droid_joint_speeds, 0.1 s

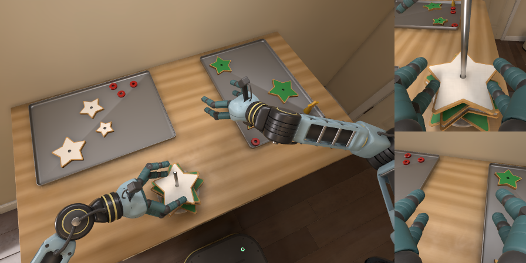R joints 67 45 -67 117 -150 66 -32, 598 -98 133, 84 22 -50, 25 -97 0, 90, tips 19 -53 131, 19 53 131, -19 54 131, -19 -54 131. L joints 58 80 -67 122 -39 46 -162, 410 126 101, 10 -90 -42, -99 -11 -1, 84, tips 19 50 131, 19 -50 131, -19 -38 134, -19 47 131. Torso joints 623. Base. Camera 270 129 668, 41 -19 -89, -37 -93 4

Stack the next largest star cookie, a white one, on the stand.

[0.00, 0.00, 0.00, 0.00, 0.00, 0.00, 0.00, 0.19, 0.000, 0.000, 0.000, 0.000, 0.000, 0.000, 0.000, 0.000, 0.000, 0.000, 0.000, 0.000, 0.00, 0.00, 0.00, 0.00, 0.00, 0.00, 0.00, 0.25, 0.000, 0.000, 0.000, 0.000, 0.000, 0.000, 0.000, -0.227, 0.010, 0.000, 0.199, -0.002, 0.000, 0.000, 0.000, 0.00]
